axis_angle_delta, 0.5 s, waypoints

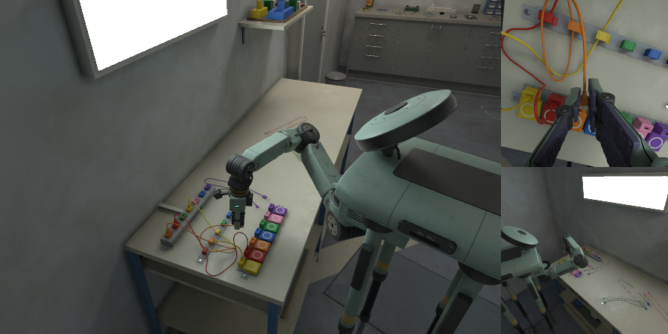R 539 206 958, 6 3 -100, 57 -82 1, 10. Base. Camera -64 833 1810, 53 -62 -57, -76 -65 -1

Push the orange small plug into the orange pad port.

position: -0.8 -2.2 -4.9; rotation: 0.22 -0.43 -0.87 19.0; gripper: 0.8
base: 0.0 0.0 0.0
